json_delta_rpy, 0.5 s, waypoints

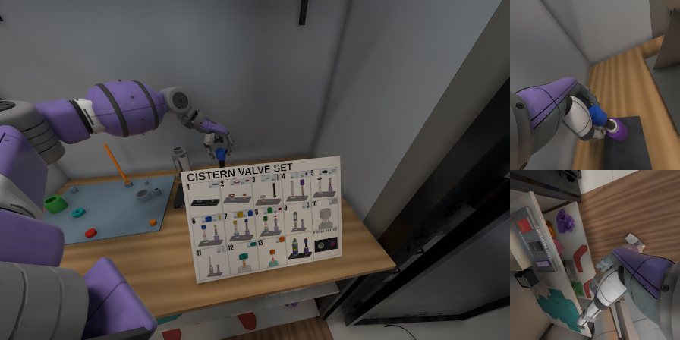R 140 -107 677, 11 99 -12, 17 -14 -97, 96, tips 15 -12 123, 21 106 124, 4 106 125, -13 107 122. L 512 454 1011, -1 0 -100, -94 35 1, 41, tips 15 -18 124, 24 -75 125, 6 -73 125, -10 -42 60. Base. Head 35 37. Camera 153 50 1338, 65 45 -61, 57 -82 0

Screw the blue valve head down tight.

{"right": {"position": {"x": 0.4, "y": 0.2, "z": -0.1}, "thumb": {"thumb_x": -0.1, "thumb_y": 0.0, "thumb_z": 0.0}, "index": {"index_x": 0.0, "index_y": -0.1, "index_z": 0.0}, "middle": {"middle_x": -0.1, "middle_y": 0.0, "middle_z": 0.0}, "ring": {"ring_x": -0.1, "ring_y": -0.1, "ring_z": 0.0}}, "left": {"position": {"x": 0.8, "y": 0.1, "z": 0.6}, "rotation": {"roll": 0.0, "pitch": 0.2, "yaw": 53.4}, "thumb": {"thumb_x": 0.4, "thumb_y": -0.6, "thumb_z": 0.6}, "index": {"index_x": 0.0, "index_y": -0.9, "index_z": 0.0}, "middle": {"middle_x": 0.3, "middle_y": -0.1, "middle_z": 0.0}, "ring": {"ring_x": 0.0, "ring_y": 1.3, "ring_z": 5.4}}, "base": {"forward": 0.1, "left": 0.0, "turn_left": 0.0}}
